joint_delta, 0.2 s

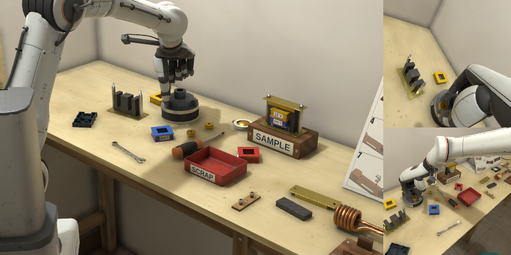R joints 37 21 93 19 41 -59, 639 -339 87, 1 -1 -100, 99 -15 1, 8, tips 22 45 176, 22 87 178, 9 62 101, -14 57 90, -30 56 82. Torso joints 371. Base. Camera -1066 -263 799, 90 -8 -43, -8 -100 1

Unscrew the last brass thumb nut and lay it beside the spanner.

R525540443540621281492t501512497i502488496m500500496r500500496l501501496 B500500500
